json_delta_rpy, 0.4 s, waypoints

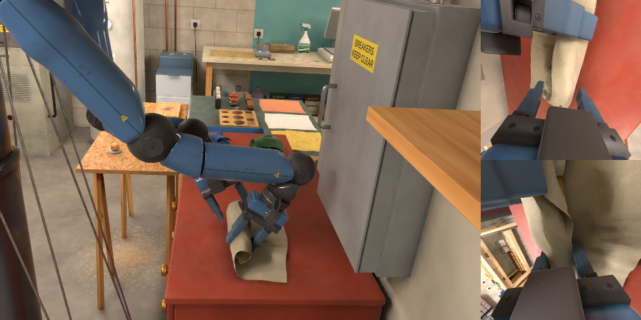R 495 -134 951, -51 -1 -86, 86 0 -51, 44. L 481 -26 978, 48 0 -88, -88 0 -48, 67. Base. Camera 417 -979 1530, 7 91 -40, 100 -5 6

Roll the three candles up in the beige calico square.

{"right": {"position": {"x": 0.0, "y": 0.2, "z": 0.6}, "rotation": {"roll": 0.2, "pitch": 0.0, "yaw": 0.0}, "grip": 0.39}, "left": {"position": {"x": 8.1, "y": 0.3, "z": -15.0}}, "base": {"forward": -0.1, "left": 0.1, "turn_left": 0.0}}
